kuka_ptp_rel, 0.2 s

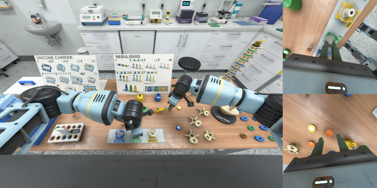R joints 92 40 -89 94 74 -78 9, 507 -205 56, 1 2 -100, -72 69 1, 43. L joints 95 20 -98 116 -111 85 25, 341 31 71, 0 0 -100, -96 -28 0, 13. Torso joints 445. Base. Head 0 50. Camera 169 0 593, 64 0 -77, 0 -100 0

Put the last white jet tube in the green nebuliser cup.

L: PTP_REL {A1 -0.22, A2 -0.03, A3 -0.19, A4 -0.24, A5 -0.28, A6 -0.21, A7 -0.11}
L: GRIP(9.5)
